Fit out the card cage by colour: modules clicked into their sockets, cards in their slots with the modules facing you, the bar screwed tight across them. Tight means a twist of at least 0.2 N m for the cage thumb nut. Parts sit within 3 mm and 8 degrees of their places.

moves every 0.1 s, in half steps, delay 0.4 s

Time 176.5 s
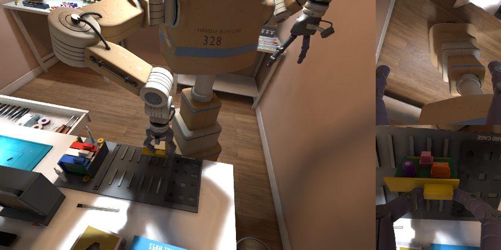C546 R489638341501600503599500487034t500475646i500525646e443541348 L596561393500600500407500463126t500575646i500426647e636482432

R404456513487502504500
R404456513487500504500
R405456512486500506500
R404458513484502504500
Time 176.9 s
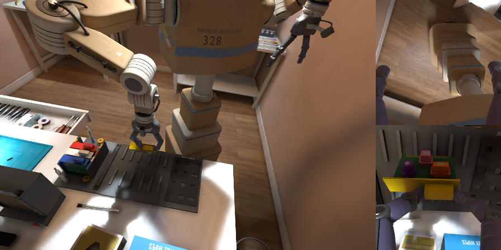C546 R475632343499600496599500486032t500476645i500525646e432537354 L596561394500600500407500463126t500575646i500426647e636482432

R405462518484502504500
R405476529479502504500
R403488539473502507500e458524657
R409494544473504507500e473502664
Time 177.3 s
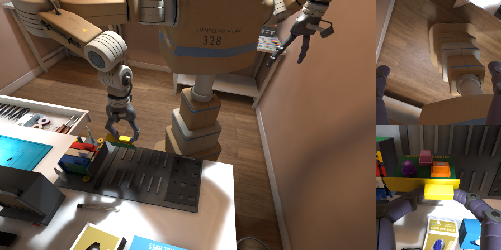C546 R454623345497599486599501486032t500476645i500525646e413537372 L596561394500600500407500463126t500575646i500426647e636482432

R412494544473504507500e490482670
R429496536476504507500e509490643
R446496528482502507500e516510613
R473498515e512518561
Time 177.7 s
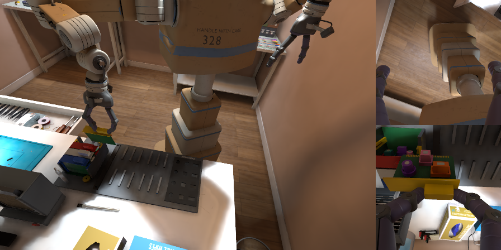C546 R434619350495595470599501484032t500476645i500525646e401543401 L596561394500600500407500463126t500575646i500426647e637482432

R491498506496500501500e504506524
Re500498503
hold
hold
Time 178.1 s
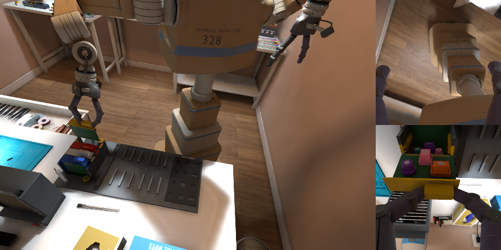C546 R421619357490590457598502482032t500476645i500525646e402542431 L596561394500600500407500463126t500575646i500426647e637482432

R501496504
hold
hold
R503496503
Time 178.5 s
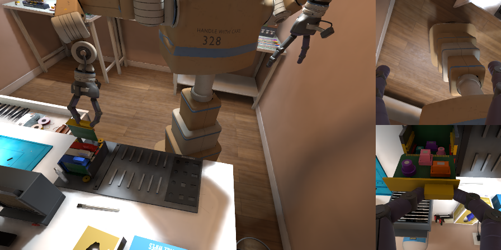C546 R420619357490589456598502482032t500476645i500525646e403542434 L596561393500600500407500463126t500575646i500426647e636482432

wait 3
R500500503496498499500
R499506501492498497500
R499514501
R500520503
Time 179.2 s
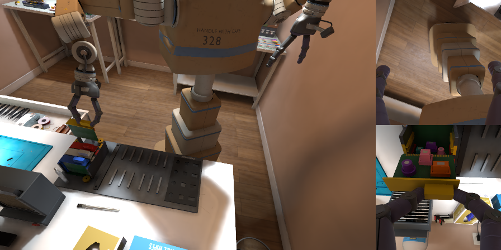C546 R420619357490589456598502482032t500476645i500525646e403542434 L596561394500600500407500463126t500575646i500426647e636482432

R500524503
R501528501
R503540503e499506496
R501550504e496498490
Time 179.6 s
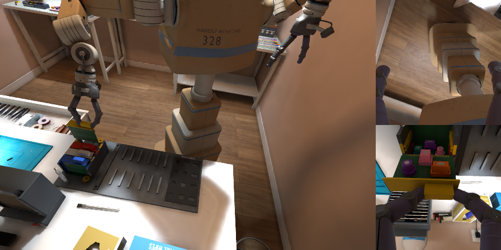C546 R420621357492588453598500483032t500476645i500525646e404545438 L596561394500600500407500463126t500575646i500426647e636482432

R499556504e500514492
R500556503
R503546503
R501532504
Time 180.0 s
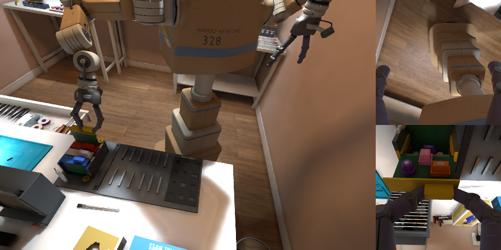C546 R420628356492588453598500483032t500476645i500525646e405549437 L596561394500600500407500463126t500575646i500426647e636482432

R501520504
R500512503
hold
hold
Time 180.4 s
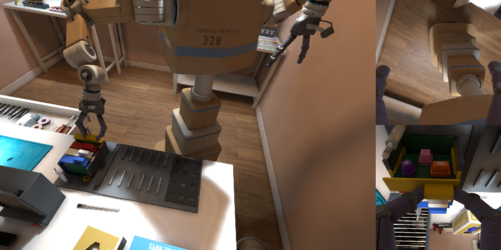C546 R420640356492588453599500483032t500476645i500525646e405553436 L596561394500600500407500463126t500575646i500426647e636482432

hold
hold
Rt500507498i500488497
R501496504t500499500i500499500
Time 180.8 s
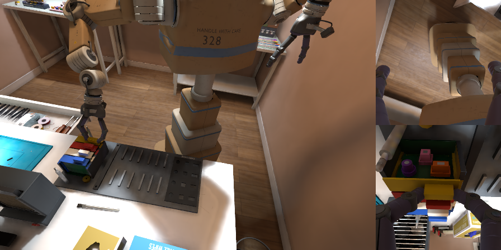C546 R420643357492588453599500483032t500476645i500525646e406556436 L596561394500600500407500463126t500575646i500426647e636482432

Rt500498500i500502500
Rt500496500i500504500
R501494504t500495500i500506500
R503490506t500495500
R504476510
R508462514504500499500e487458490
R531464517523498495500e467426421
R555482516542496492500e465430350
